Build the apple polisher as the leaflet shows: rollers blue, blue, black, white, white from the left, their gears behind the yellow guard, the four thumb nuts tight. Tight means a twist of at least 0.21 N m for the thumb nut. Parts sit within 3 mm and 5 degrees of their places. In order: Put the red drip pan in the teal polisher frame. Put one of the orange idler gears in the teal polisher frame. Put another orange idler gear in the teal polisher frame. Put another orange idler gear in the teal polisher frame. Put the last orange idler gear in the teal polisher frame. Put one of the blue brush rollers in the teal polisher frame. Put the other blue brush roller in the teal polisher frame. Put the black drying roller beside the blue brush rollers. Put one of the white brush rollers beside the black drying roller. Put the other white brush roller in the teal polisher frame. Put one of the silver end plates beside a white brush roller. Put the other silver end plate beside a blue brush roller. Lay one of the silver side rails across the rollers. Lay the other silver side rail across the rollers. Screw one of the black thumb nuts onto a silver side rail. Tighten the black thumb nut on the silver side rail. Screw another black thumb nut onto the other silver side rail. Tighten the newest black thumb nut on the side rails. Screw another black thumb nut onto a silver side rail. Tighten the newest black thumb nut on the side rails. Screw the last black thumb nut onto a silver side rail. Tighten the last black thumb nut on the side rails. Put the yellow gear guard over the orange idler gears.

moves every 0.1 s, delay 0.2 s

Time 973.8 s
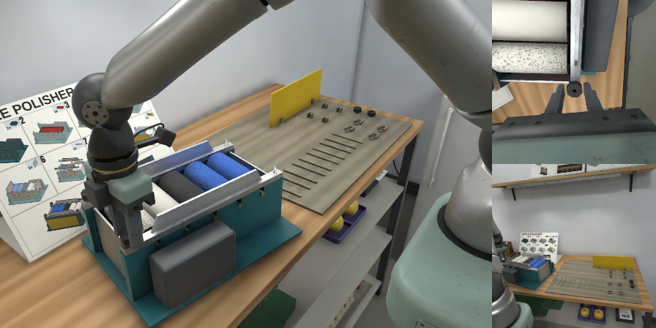C531 R455611377500600500578500437033e533506381

R500501500500445500500e499502519
R500500499500445500500
R500500500500445500500
R500500500500445500500
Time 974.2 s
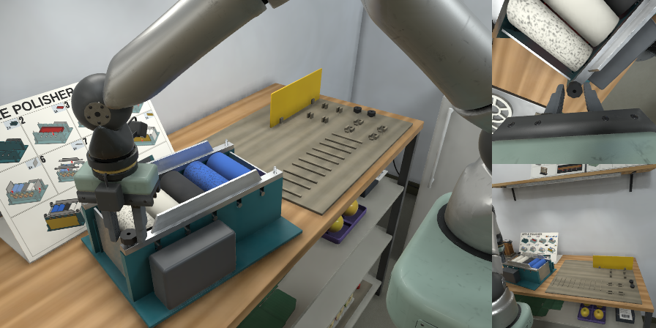C531 R455611377500600500599500512033e532506389

R500500500500445500500
R500500500500446500500
R500500500500445500500e499506519
R500500500500445500500
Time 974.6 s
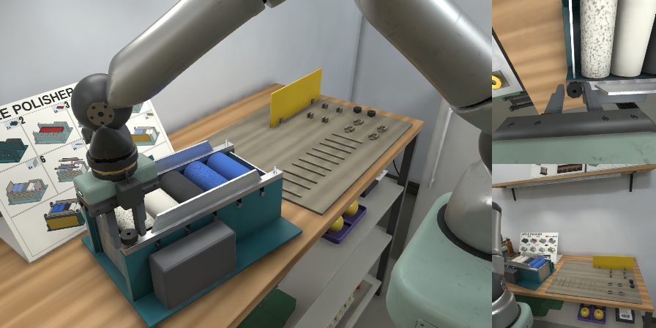C531 R455611377500600500557500582033e532508395

R500500500500446500500
R500500500500445500500
R500501500500445500500
R500500500500446500500e498510518
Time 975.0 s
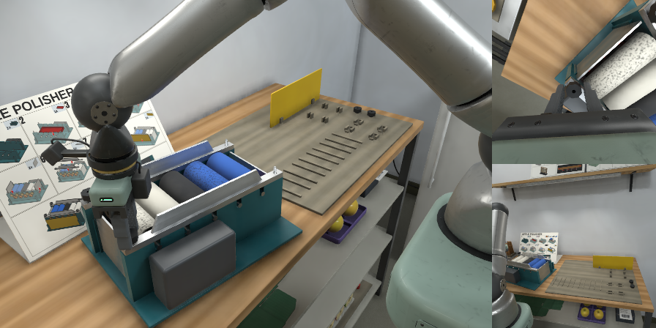C531 R455611377500600500478500597033e531511403

R500500500500445500500
R500500501500445500500
R500500500500445500500
R500500500500446500500
